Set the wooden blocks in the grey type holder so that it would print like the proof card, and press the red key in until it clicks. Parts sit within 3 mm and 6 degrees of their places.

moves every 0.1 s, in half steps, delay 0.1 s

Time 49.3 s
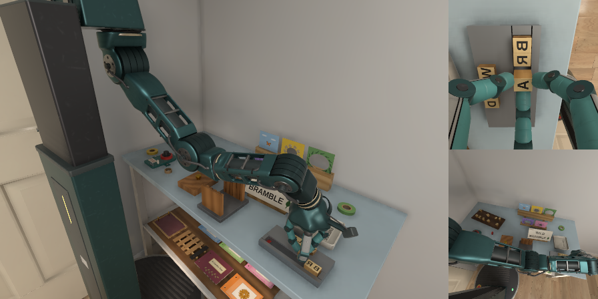C525 R551621357500600500403500476017t500480652i517510653m491505652e482571393

Ri496495498m502498499
R502502501i496495498m501498499
R502508501i496495498m501498499
R500514500501498498500i495495497m501498499
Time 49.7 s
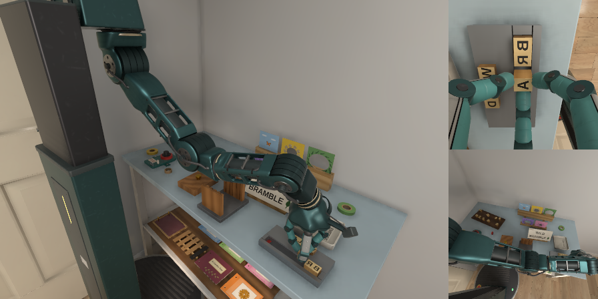C525 R551622357500600500403500476017t500480652i517510653m491505652e482571393

R500518500i495495497m501498499
R500518500i495495497m501498499
R500516500i496496498m501498499
R501514498i496496498m501498499
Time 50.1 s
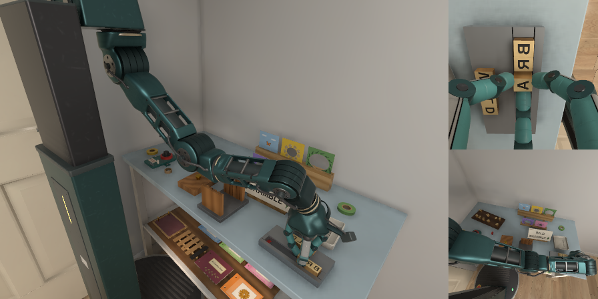C525 R551625357500600500403500475017t500480652i517510653m491505652e482571393

R502512496i496496498m501497499
R504508497i496495498m501497499
Ri496495498m501497499
R503500499i495495498m501497499
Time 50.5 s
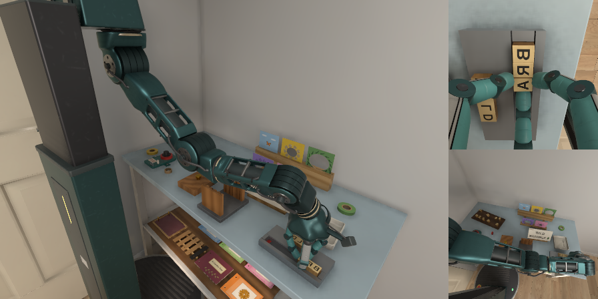C525 R552627356500600500403500476017t500480652i517510653m491505652e482570392

Ri495495498m501497499
Ri496496498m501497499
Ri496496497m501497499
Ri495496497m501497499
Rt500503499i497497498m501498499
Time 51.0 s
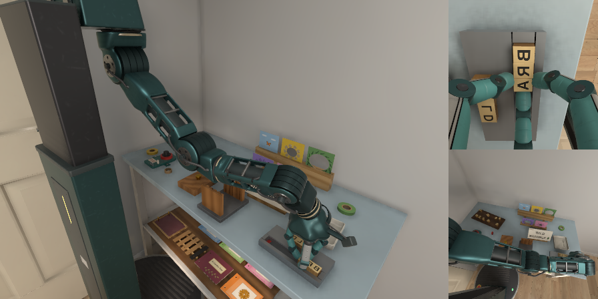C525 R552627356500600500403500476017t500480652i517510652m491505652e482570392

Rt500501500i499499500m500499500
Rt500499500i500500501m499500500
Rt500499500i501501500m499501500
Rt500498500i502501500m498501500
Rt500497500i502501500m497501500
Rt500497500i503502500m497502500
hold
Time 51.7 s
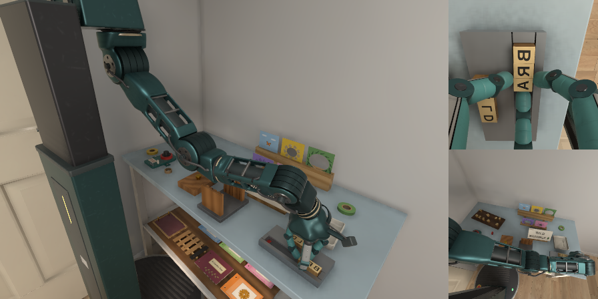C525 R552627356500600500403500476023t500476653i519511653m488507652e482570392

Rt500501500i503502500
Rt500503500i501501500
R500496500
R498476499
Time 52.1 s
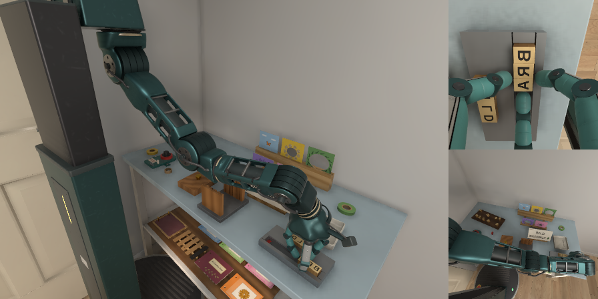C525 R552627356500600500403500476026t500477653i522512653m487508652e482570392

R499456506500498500500i499499500m497502500
R501448543501486503500t500499500m494504500
R502452584503472504500
R502454611503466504500i499499500
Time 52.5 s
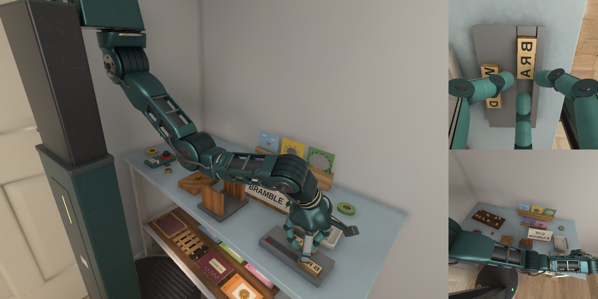C525 R552618362500600500405500469027t500478653i521512653m483510652e483572396

R502454620504466504500
R500452623504464504500
R499452625502464505500
R496454628502466505500
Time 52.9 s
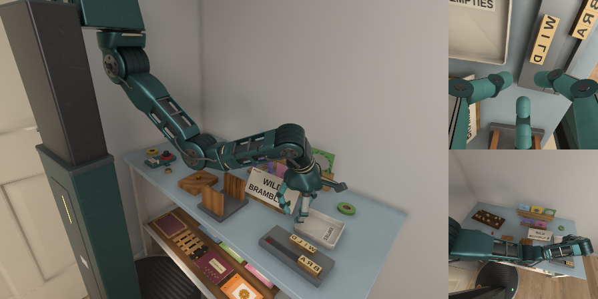C525 R552609387497600502416498446029t500477653i520512653m480511652e485576406

R495458630503466504500
R492464631503468504500
R491470632503470504500
R486478634501470503500
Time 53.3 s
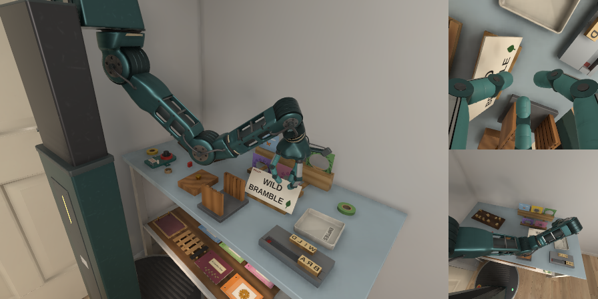C525 R551600414494600501431497428029t500477653i520511653m480511652e489577418

R481484634502472501500
R473490632503474499500
R468494630504476497500
R464498629502476496500
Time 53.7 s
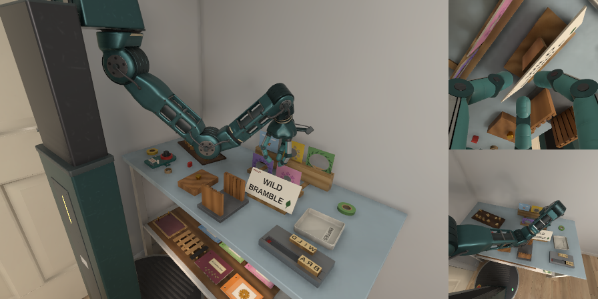C525 R546597442494600500447497415029t500477653i520511653m480511652e488580432

R458500627502478496500
R453502624503478499500
R447506623502476501500
R441510620501474503500
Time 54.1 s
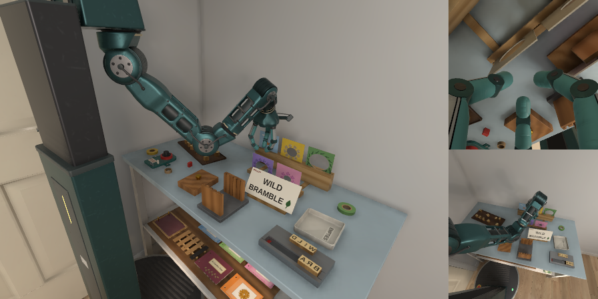C525 R537597468496600501462499408029t500477653i520511653m480511652e483584445

R435514615498474504500
R427518609497476505500
R418522604497476505500
R413524597498476504500
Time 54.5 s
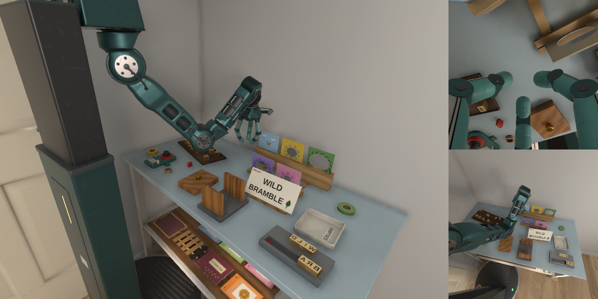C525 R523601492494600498479496402029t500477653i520511653m480511652e476586458

R408524593497478501500
R403526585497480501500
R398526581499480502500
R397528575499482502500
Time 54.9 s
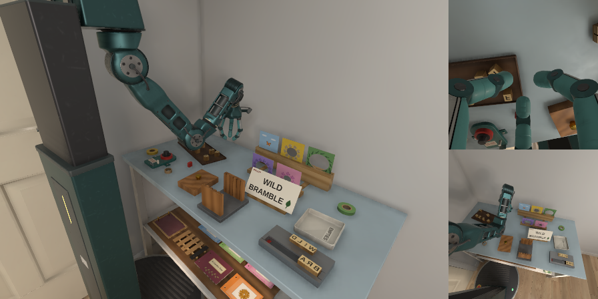C525 R503606511494600494495494400029t500477653i520511653m480511652e465590466

R397528571499484502500
R399528566499486502500
R402530560500488500500
R407530551501492498500
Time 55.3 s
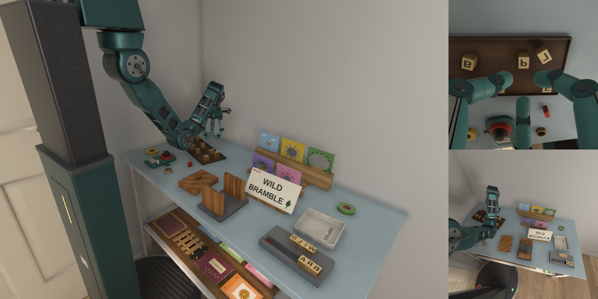C525 R481612526494599492507492401029t500477653i520511653m480511652e453593471

R412530541504494497500
R423530528512498495500
R436528517516500490500
R462518508513500493500
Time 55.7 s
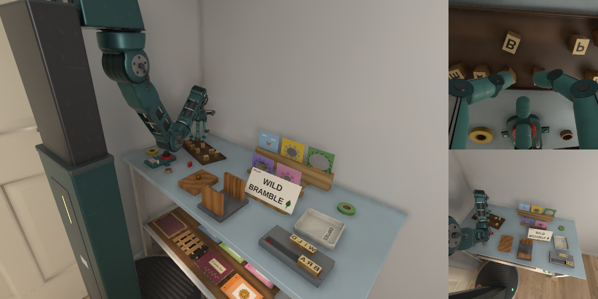C525 R462619534499600498510498401029t500477653i520511653m480511652e442597467

R487506503
hold
hold
hold
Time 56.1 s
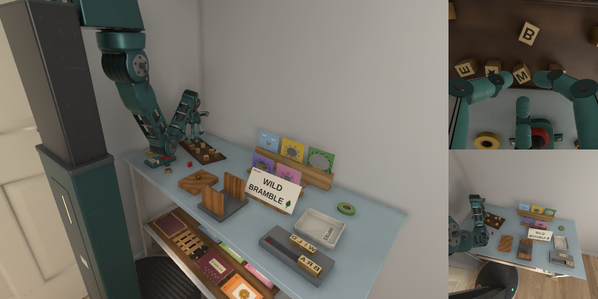C525 R461620534500600500510500401029t500477653i520511653m480511652e441598466

R501510498
R501522498
R501530498
R500530500
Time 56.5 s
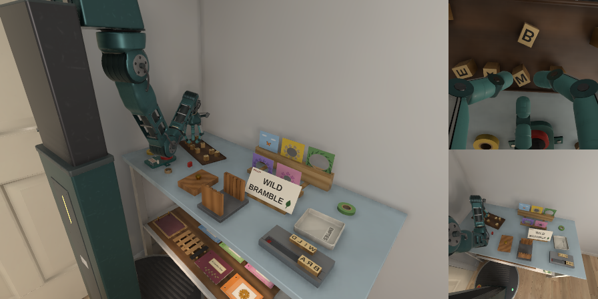C525 R461624534500600500510500401029t500477653i520511653m480511652e440599464

R500526500
R500520500
R500512500
hold
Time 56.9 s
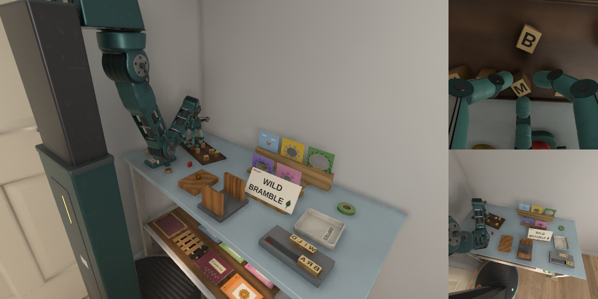C525 R461628534500600500510500401029t500477653i520511653m480511652e440600462

hold
hold
Rt500505500i495497500m504497500
hold
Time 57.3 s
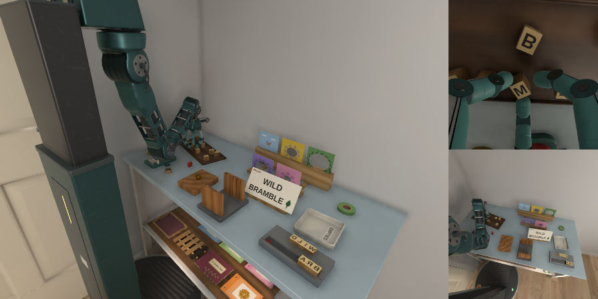C525 R461628534500600500510500401028t500478653i519511653m481511653e440600462

Rt500505500i495497500
Rt500499499i495497499m500500499
Rt500499499i495497499m500500499
Ri495497499
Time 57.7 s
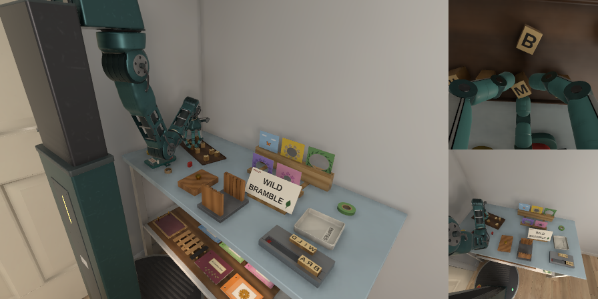C525 R461628534500600500510500401022t500479653i513507652m482511653e440600462

Ri496498500
Ri496498500
Ri499500500
Rt500504499i497498498m505497498
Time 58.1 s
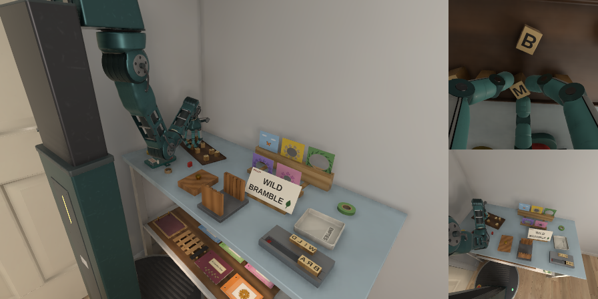C525 R461628534500600500510500401019t500478652i509505653m481511653e440600462

R500482500
R500450500i497498498
R523432494496502503500
R563438482489504508500
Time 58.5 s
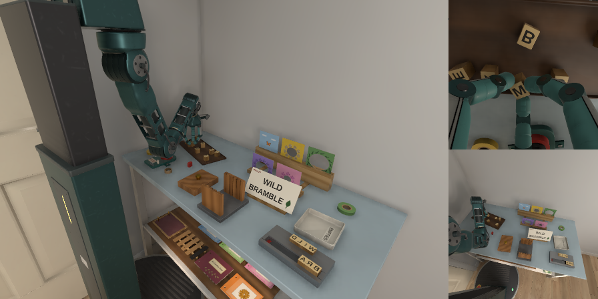C525 R462620534499600499510500400018t500479652i509505652m482510652e442598466

R594450469486508511500
R607456458489510508500
R608460447496512504500
R607462440500514500500
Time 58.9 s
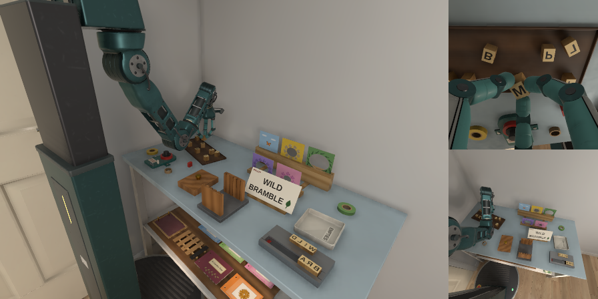C525 R483610525493599493503493400018t500479652i509505652m482510652e456592471

R603464433501516498500
R601466428501518498500
R601468424501520498500
R601470421503522499500
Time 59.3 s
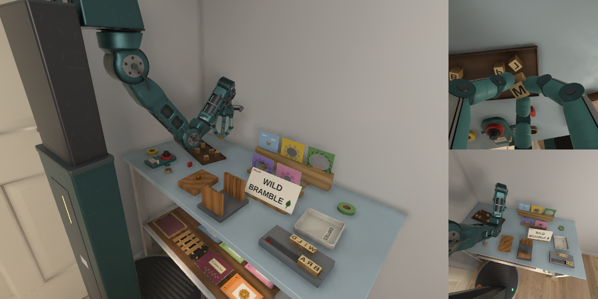C525 R505603510493600495490495401018t500479652i509505652m482510652e468588466

R594472416504522497500
R590472411504524496500
R583474403504524496500
R578476398504524496500
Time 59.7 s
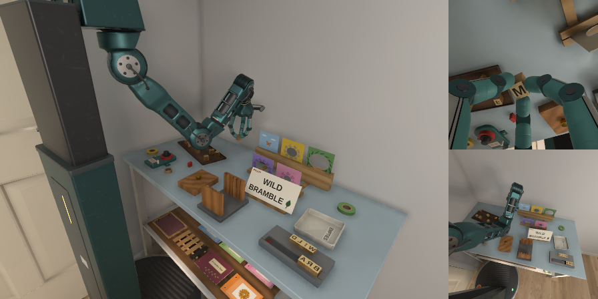C525 R526597489495600501471499404018t500479652i509505652m482510652e479585456

R570480392504522496500
R566484388503522495500
R559490384502520496500
R554494380501518498500
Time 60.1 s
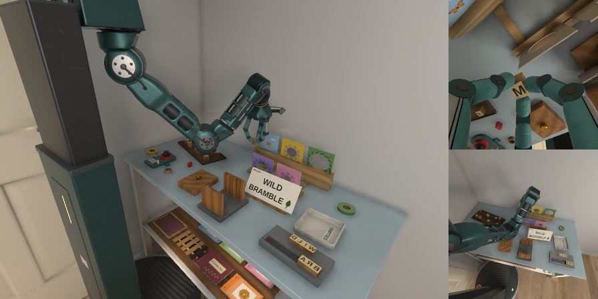C525 R538594468497600504458502409018t500479652i509505652m482510652e486582443

R547496376500516500500i498499499
R542500373499514502500
R536504372499510502500
R530508370498508499500
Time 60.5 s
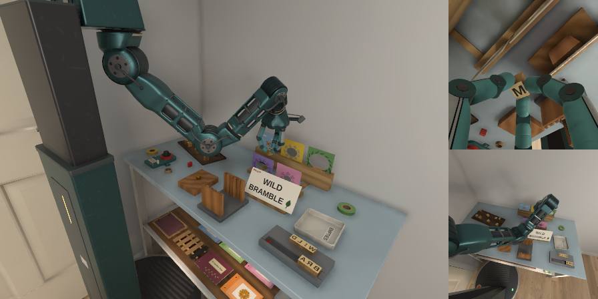C525 R547594442496600504449502414018t500479652i509505652m482510652e490578429

R521512370498506499500
R512518369
R504526372498498499500
R499534374497496496500
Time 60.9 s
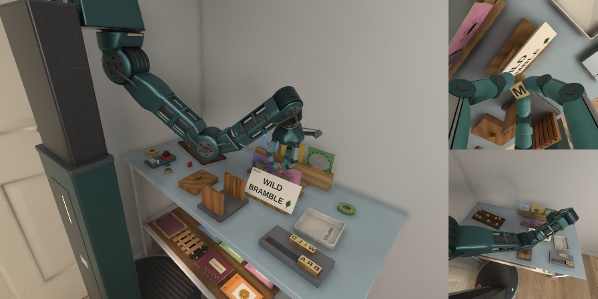C525 R551598414497600504447502415018t500479652i509505652m482510652e490575414

R494538378496492498500
R490542383496490498500
R485544387496488498500
R484544393496486498500
